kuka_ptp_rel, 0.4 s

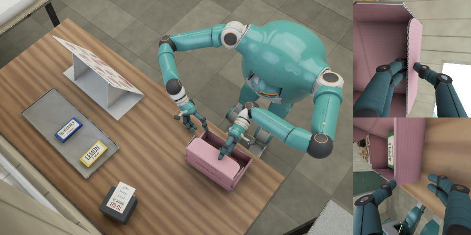R joints 55 68 -20 117 -80 64 -48, 477 -130 63, 13 73 -67, 14 -68 -72, 66, tips 0 -42 145, 12 41 147, -12 41 146. L joints 126 48 -93 125 -161 101 109, 594 49 224, 98 6 -17, 17 -1 99, 0, tips 0 10 144, 12 -5 146, -12 -4 146. Torso joints 375. Base. Camera 1057 199 1479, -35 -28 -89, -61 79 -1

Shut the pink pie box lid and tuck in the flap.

R: PTP_REL {A1 -0.36, A2 -0.19, A3 -0.23, A4 -0.14, A5 -0.19, A6 -0.18, A7 -0.26}
R: GRIP(51.2)
L: PTP_REL {A1 1.30, A2 0.33, A3 1.30, A4 0.62, A5 4.97, A6 -0.20, A7 -0.39}
L: SET_thumb({thumb_x 0.0, thumb_y 16.6, thumb_z 7.7})
L: SET_index({index_x 0.0, index_y -10.8, index_z 4.5})
L: SET_middle({middle_x 0.0, middle_y -11.3, middle_z 5.0})
SET_torso({t1 2.4})
